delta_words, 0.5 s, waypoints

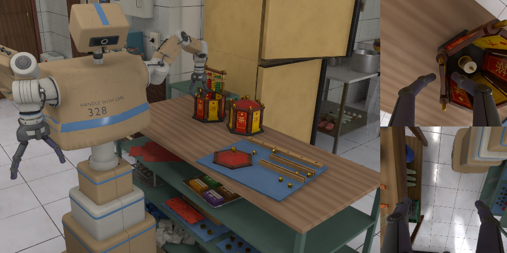R -448 547 995, 0 100 0, 74 0 68, 126, tips 0 -74 146, 0 74 147. L 56 671 2086, -1 100 1, 94 1 -33, 30, tips 0 24 146, 0 -23 146. Base. Camera 790, 0 38 92, 100 -1 0

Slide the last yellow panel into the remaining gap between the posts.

R right 0 tipaway 0 L left 1 up 9t500501500i500500501 B500500500
